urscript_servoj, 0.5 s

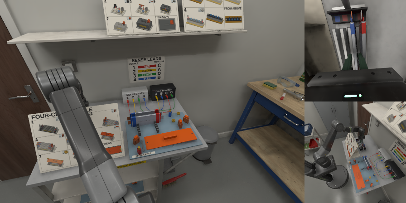R joints -16 60 51 0 69 -65, 719 119 91, 0 0 -100, 99 -16 0, 20. Torso joints 523. Base. Camera -86 -32 711, 75 -30 -58, -37 -93 0
servoj([-0.2742, 1.0444, 0.8961, 0.0039, 1.2005, -1.1380])
rq_move(209)
set_torso([0.523])
set_base([0.000, 0.000, 0.0000])

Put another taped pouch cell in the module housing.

servoj([-0.2375, 0.9732, 0.9230, 0.0026, 1.2428, -1.1742])
rq_move(224)
